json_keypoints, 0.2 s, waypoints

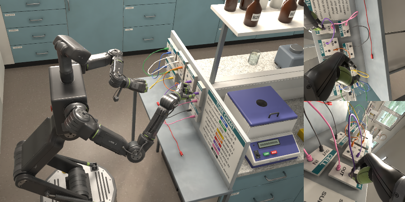R 655 -119 272, 97 2 -25, -2 100 0, 0, tips 17 40 124, 17 56 125, 6 45 63, -10 42 56, -22 42 51. L 444 121 149, 48 65 -59, -81 59 0, 11, tips 15 -28 124, 15 -65 126, 6 -43 74, -10 -40 66, -21 -39 59. Base. Camera 2 -1329 1373, 25 71 -66, 96 -27 7
{"right": {"points": [539.0, -121.9, 302.1, 655.3, -129.4, 271.8, 654.8, -109.4, 271.8], "thumb": [16.6, 40.1, 123.7], "index": [16.8, 56.5, 124.7], "middle": [6.4, 44.9, 62.7], "ring": [-10.1, 42.2, 56.0], "little": [-22.0, 42.1, 51.0]}, "left": {"points": [386.9, 43.0, 220.5, 431.5, 130.3, 149.5, 456.4, 111.9, 149.4], "thumb": [15.0, -28.4, 124.3], "index": [15.0, -65.4, 125.5], "middle": [6.5, -43.3, 74.1], "ring": [-10.0, -40.1, 66.3], "little": [-21.5, -39.1, 59.2]}, "base": [0.0, 0.0, 0.000]}

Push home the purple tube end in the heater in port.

{"right": {"points": [542.5, -122.0, 301.7, 658.7, -130.5, 271.4, 658.4, -110.5, 271.4], "thumb": [15.6, 39.6, 122.7], "index": [16.3, 55.5, 123.7], "middle": [6.4, 44.4, 65.7], "ring": [-10.0, 41.3, 60.0], "little": [-21.5, 41.1, 53.0]}, "left": {"points": [390.2, 43.2, 219.3, 434.3, 130.6, 148.1, 459.5, 112.1, 147.9], "thumb": [14.9, -27.0, 124.4], "index": [15.4, -65.7, 125.4], "middle": [6.4, -44.4, 73.1], "ring": [-9.5, -40.2, 65.5], "little": [-21.3, -39.2, 59.2]}, "base": [0.2, -0.1, 0.000]}
